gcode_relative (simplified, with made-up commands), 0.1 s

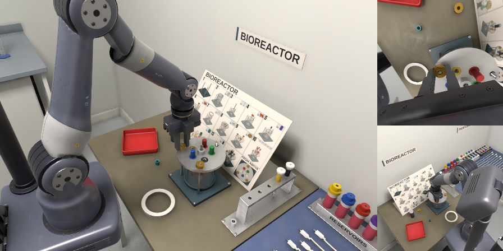R 420 84 161, 0 0 -100, 99 13 0, 24. Base. Camera 132 -557 772, 35 72 -60, 91 -42 2

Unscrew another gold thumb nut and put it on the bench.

G91 G1 X0.0 Y0.1 Z0.0 A-0.3 B0.1 C11.3 S0.0
